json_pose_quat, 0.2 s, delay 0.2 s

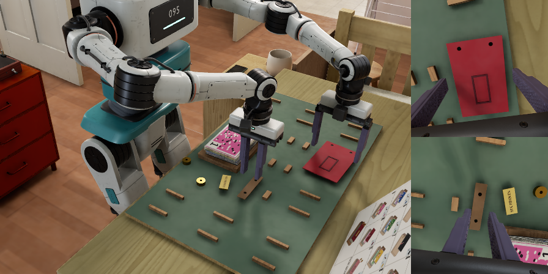R 478 -124 74, -1 0 -100, -100 0 1, 31. L 627 113 59, 0 0 -100, 100 -8 0, 119. Base. Camera 863 -970 844, -43 69 -58, 84 54 1
{"right": {"position": [0.478, -0.124, 0.074], "rotation": [0.003, 0.706, -0.709, 0.000], "gripper": 0.031}, "left": {"position": [0.627, 0.113, 0.059], "rotation": [0.001, -0.734, -0.680, 0.001], "gripper": 0.119}, "base": [0.000, 0.000, 0.000]}

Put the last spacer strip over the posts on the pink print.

{"right": {"position": [0.482, -0.128, 0.058], "rotation": [0.000, 0.703, -0.711, -0.002]}}
